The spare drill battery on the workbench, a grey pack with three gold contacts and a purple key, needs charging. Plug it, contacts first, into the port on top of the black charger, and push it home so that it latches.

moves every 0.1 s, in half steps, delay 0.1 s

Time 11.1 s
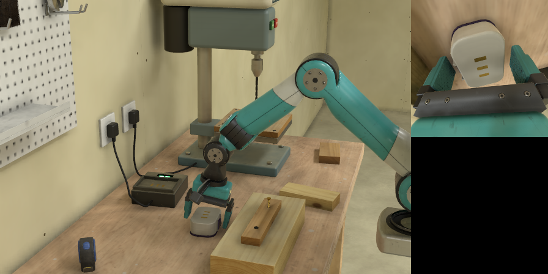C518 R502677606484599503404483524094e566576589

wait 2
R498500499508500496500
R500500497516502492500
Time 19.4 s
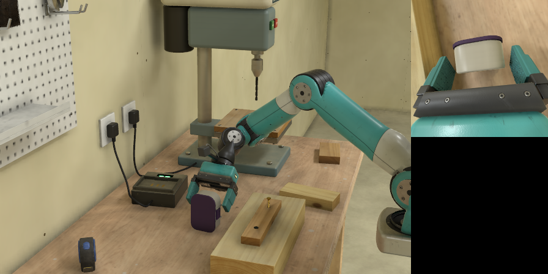C518 R502667607468569435410500544094e570591620

R500500497532500484500
R499498494535500484500
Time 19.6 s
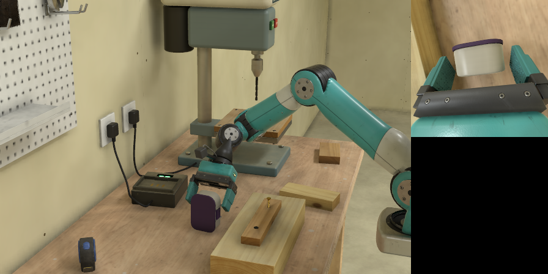C518 R502667607472578444410500544094e570587615

R500498497535500484500
R498498499536500482500
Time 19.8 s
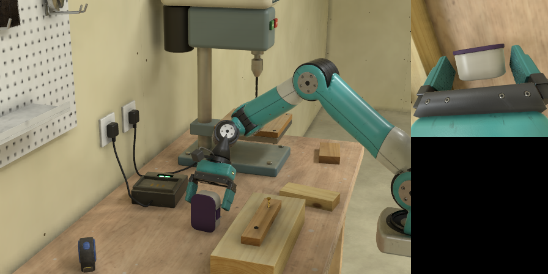C518 R502667607478586454410500544094e570582610

R500500497536500482500
R498500496535500484500
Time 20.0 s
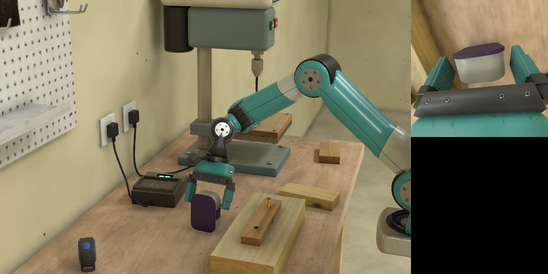C518 R502667607482591463410500544094e570579604

R497502498535500484500
R498502499536500482500
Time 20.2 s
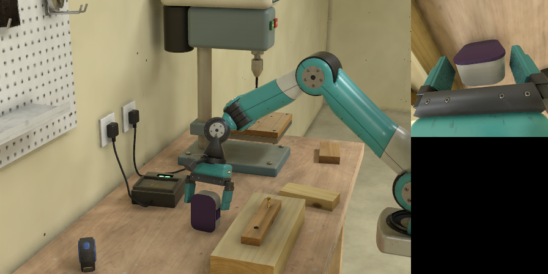C518 R502667606489597479410500544094e569577598

R500504497534500481500
R500504497533500483500
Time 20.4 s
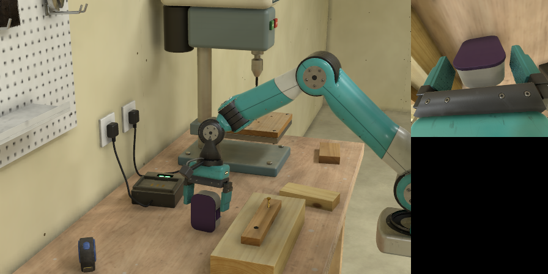C518 R502668606496600491410500544094e568577593

R498506499535500484500
R497508498538500483500
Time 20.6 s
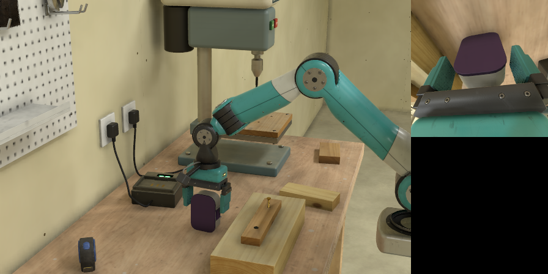C518 R502668606502600504410500544094e566577588

R498510496536500482500
R498512496536500482500
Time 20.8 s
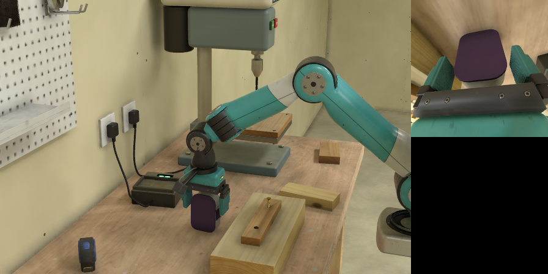C518 R502669606509598518410500544094e562579583

R498512499536500482500
R498512499535500484500
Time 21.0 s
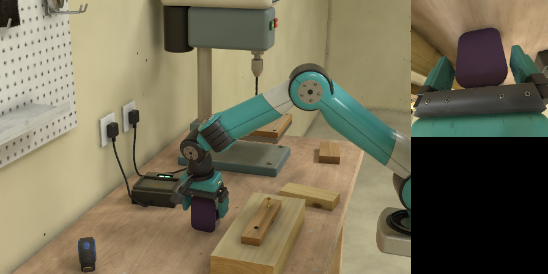C518 R502670606515594530410500544094e558583577

R498512499535500484500
R498514496536498482500
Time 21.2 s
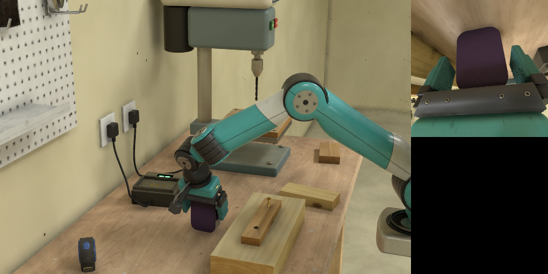C518 R501671606519590539410500544094e554588572

R498514496536500482500
R498512496529500484500
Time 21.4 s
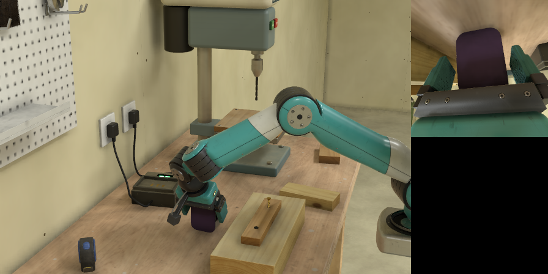C518 R501673605526581553410500544094e549597567

R500510497520500490500
hold
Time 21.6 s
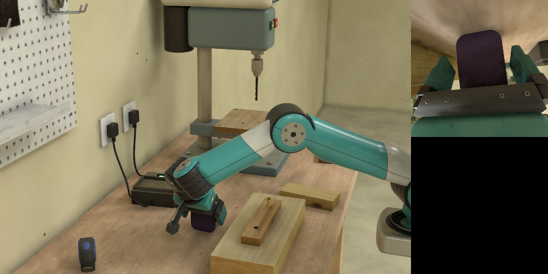C518 R501673605528577557410500544094e547603564

R500504500504500498500
hold
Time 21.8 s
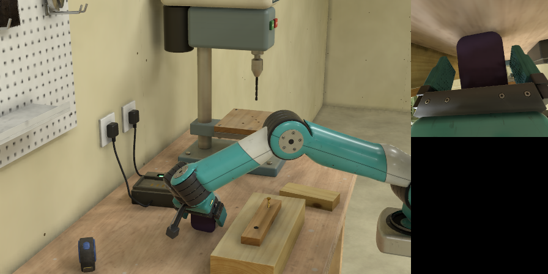C518 R501673605528577558410500544094e546604564

hold
R502500501500500500460
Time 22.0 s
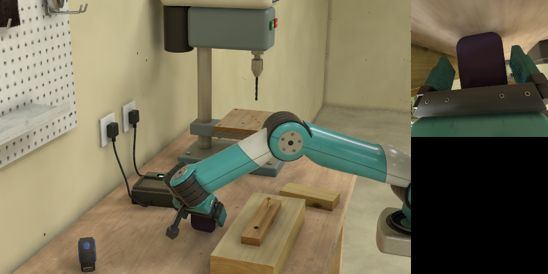C518 R501674605528576558410500544094e546605563

R500500500500500500460
R500500500500500500460
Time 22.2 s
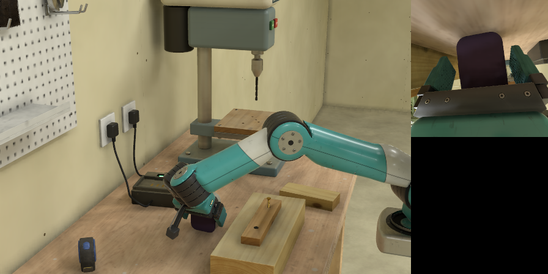C518 R501674605528576558410500544073e546604564

R500500500500500500460
R500500500500500500490
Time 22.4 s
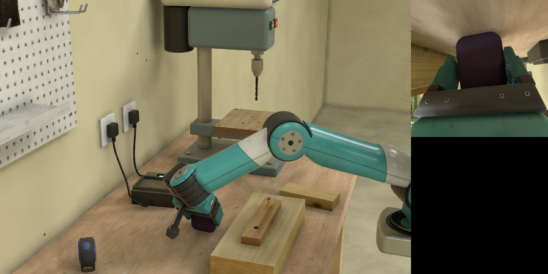C518 R501674605528576558410500544073e546605563

R500500500500500500490
R500500500500500500490
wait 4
R499494502
R499486502
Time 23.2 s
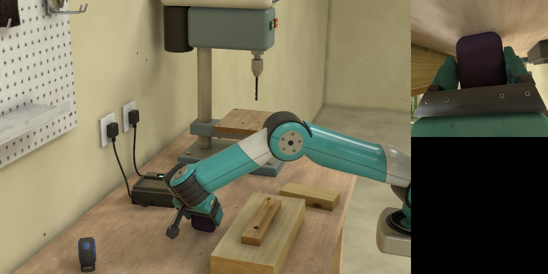C518 R501673605529577558410500544073e546605564

R495476506498504506500
R490470513495510514500
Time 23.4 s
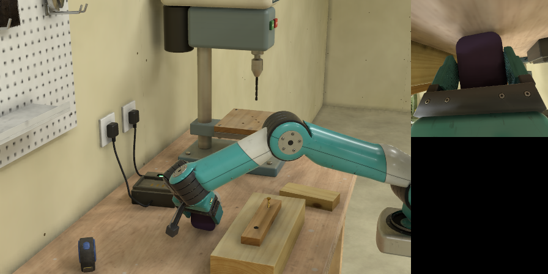C518 R500671606527578556411498546073e546603564

R486466519491516518500
R481468526488518523500
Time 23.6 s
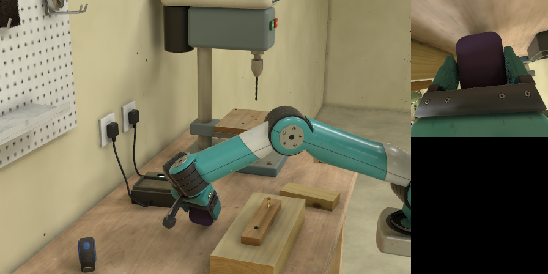C518 R498667608525583551415493552073e547601567

R478472529487520528500
R478474529487520528500
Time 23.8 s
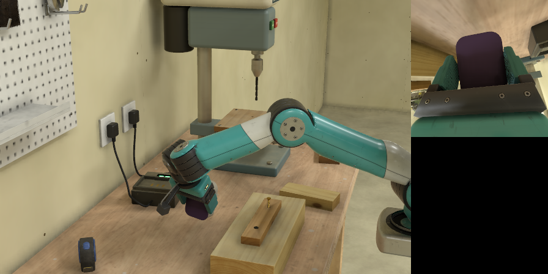C518 R497665611521586546419489557073e549596571

R478474529487520528500
R478474529485522526500
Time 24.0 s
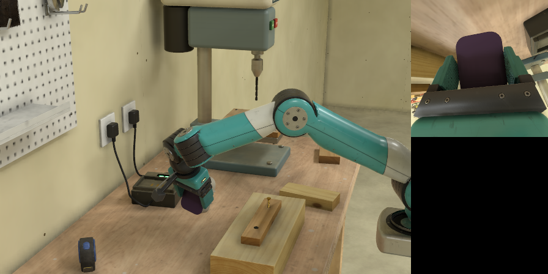C518 R494663614515590540425484564073e552592575

R477474530484522528500
R477478530487520528500
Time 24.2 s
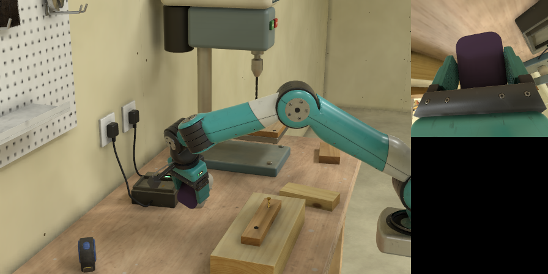C518 R491660618507594532435480573073e554589580

R477478530487522528500
R476480529486522529500
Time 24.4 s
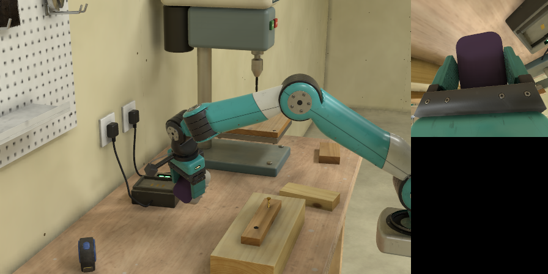C518 R489658620502596528441478578073e557586584

R474480531486520529500
R477482530487520528500
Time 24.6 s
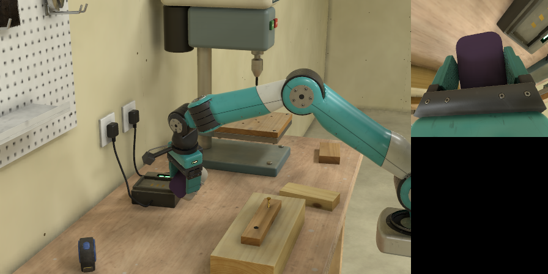C518 R486656624493597523450477583073e559584588

R477482530487522528500
R476484532486522529500
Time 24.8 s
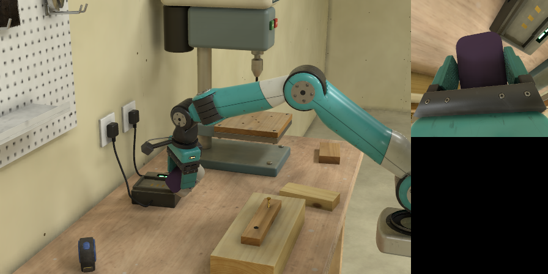C518 R483654628483597518462477590073e561583592

R474488531486520529500
R474490531486520529500
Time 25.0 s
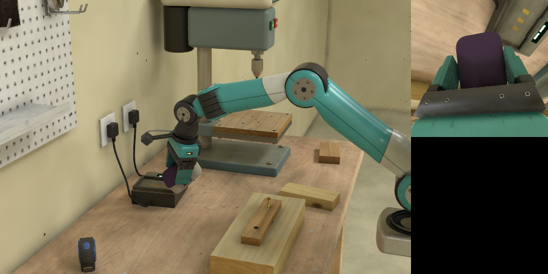C518 R481654631476596515469478593073e562583596

R474490531487522528500
R476492532485522526500
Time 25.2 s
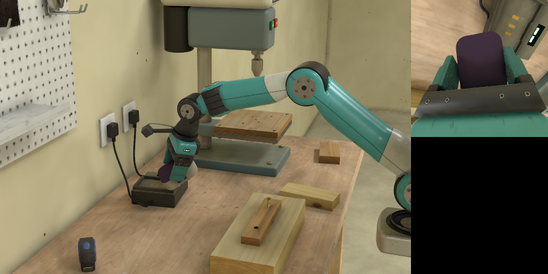C518 R478653634467594512480480596073e563583599

R476494532485520526500
R476496535486520529500
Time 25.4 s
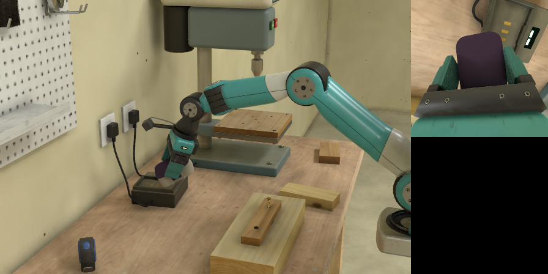C518 R475652638459591510489484598073e564584602

R476498532486520529500
R477498533487522528500
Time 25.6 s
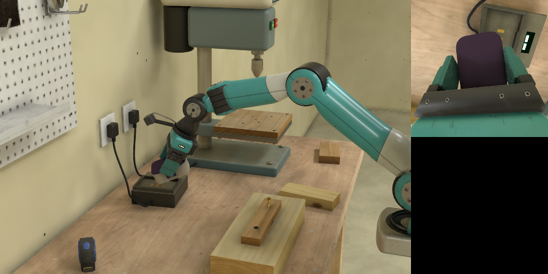C518 R472652642448585508501491600073e565586605

R476500532487522528500
R475500534486522529500
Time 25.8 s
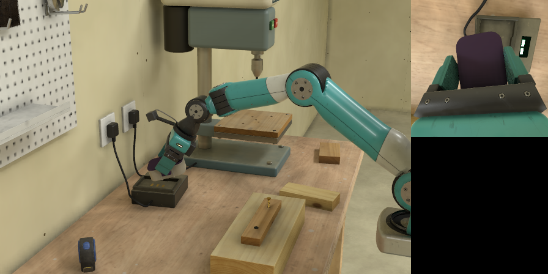C518 R470653645442581509508495600073e565587608

R476502535487522528500
R480502530488520526500
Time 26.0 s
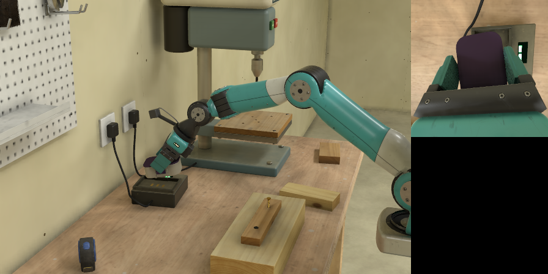C518 R467653648434575510516502599073e565589610

R484510525489516522500
R488516519492512517500
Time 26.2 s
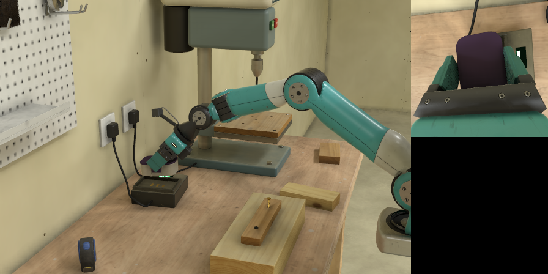C518 R465655652428569511523509597073e564591612

R492518511
R499514504499502504500
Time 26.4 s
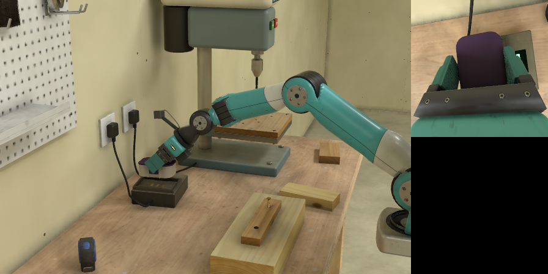C518 R464656653427567512525510596073e564593613

R502508501
hold
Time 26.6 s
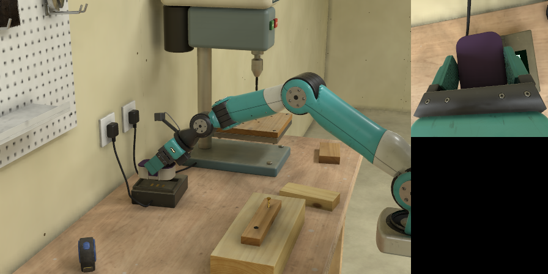C518 R464658653426566512525511596073e563593613

hold
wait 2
R500508500
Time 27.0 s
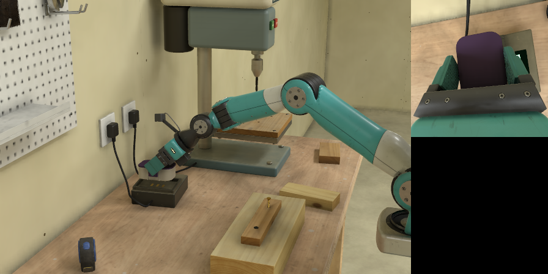C518 R464658653426566512525511596073e563594613

R499518502500498500500
R499520502
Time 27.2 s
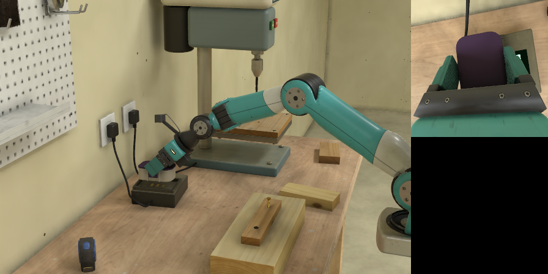C518 R464661653426566511524511597073e563595614

R500512503
R500508503
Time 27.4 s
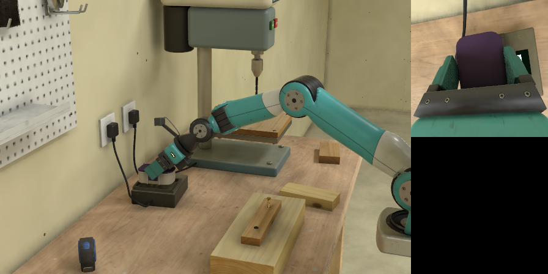C518 R464662653426566511524511597073e562596614

R502502504503500500500
R502500501508500499500
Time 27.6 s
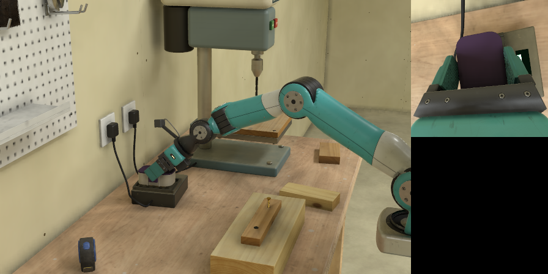C518 R464663654426567511524510597073e562596615

R500500497512500497500
R500500497512500497500
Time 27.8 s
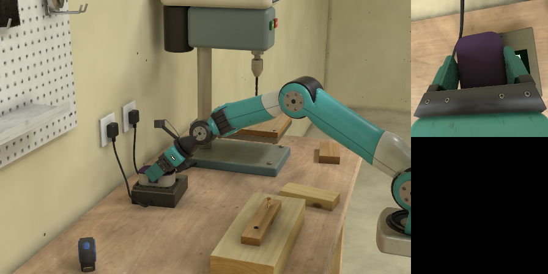C518 R464663654427567515524504597073e562596613

R500500497508500499500
hold
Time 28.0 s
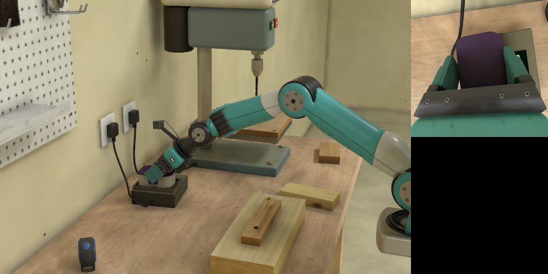C518 R464663653427567517524501597073e562595612

hold
hold
R501502498
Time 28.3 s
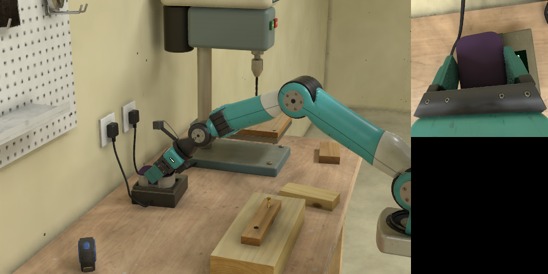C518 R464663653427566517524501597073e561595612

R501504498
R501504498
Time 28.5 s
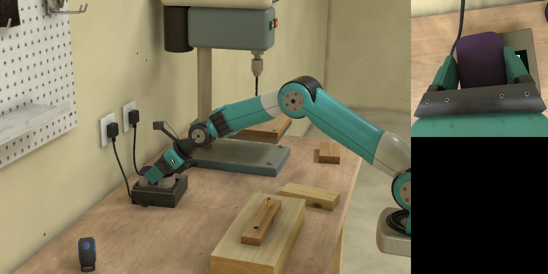C518 R464664653427566517524501597073e561596612

R501504498
R501504498
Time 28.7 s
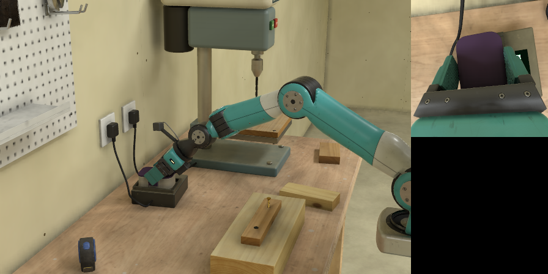C518 R464664653427567517524501597073e561596612

R500504500
R500504500
hold
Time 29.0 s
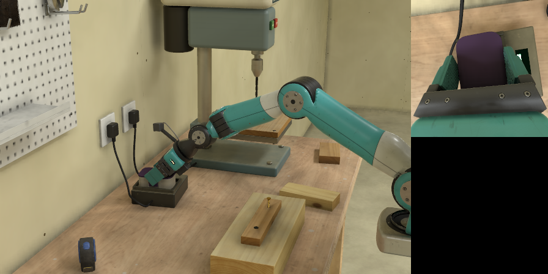C518 R464664653427567517524501597073e561596612

hold
R500502500503500500521
R500500500
hold
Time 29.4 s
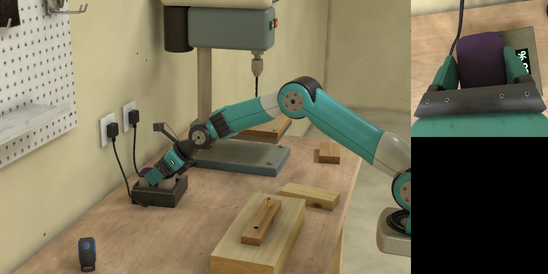C518 R464665653428567517524501597086e561596612

R501498498500500500500
hold
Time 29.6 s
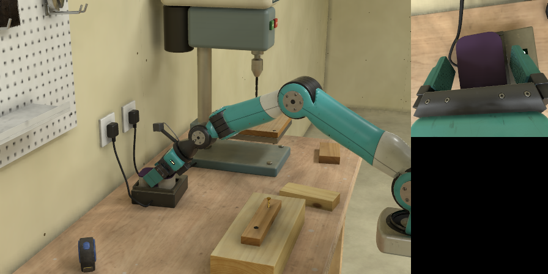C518 R464664653428567517524501597094e561595612

R500500500
hold
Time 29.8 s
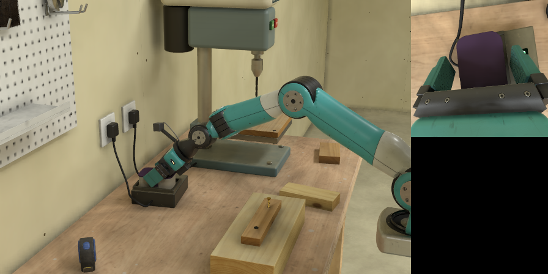C518 R464664653428567517524501597094e561595612

hold
hold
R504488498
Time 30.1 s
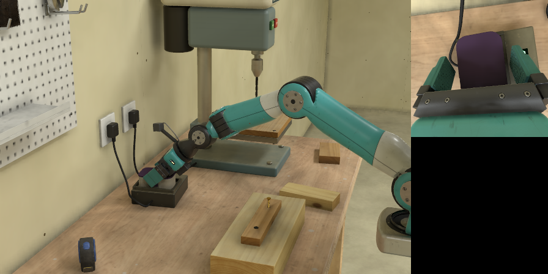C518 R464664653428567517524501597094e561596612

R510474497
R515450496
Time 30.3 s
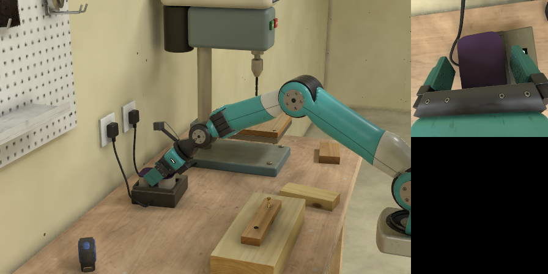C518 R465662653428567517524501597094e562593612

R521430496
R528416493
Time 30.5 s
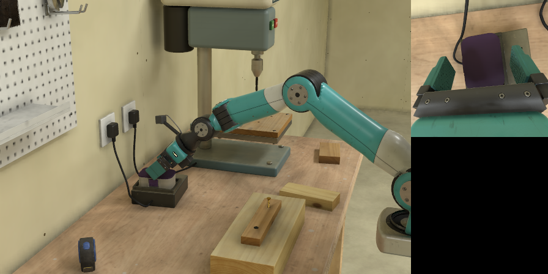C518 R467654652427567517524501597094e565588610

R528414493
R522428494
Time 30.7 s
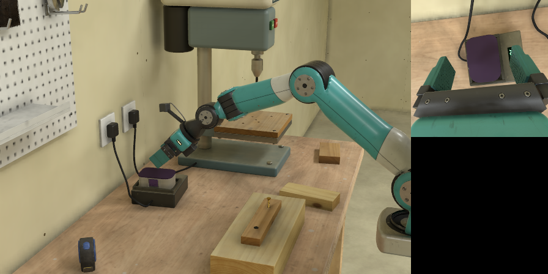C518 R471642651427566517524501597094e570582608

R515454496
R507478498
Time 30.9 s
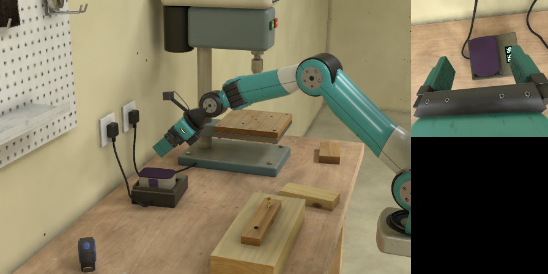C518 R472638651427567517524501597094e572579607

hold
hold
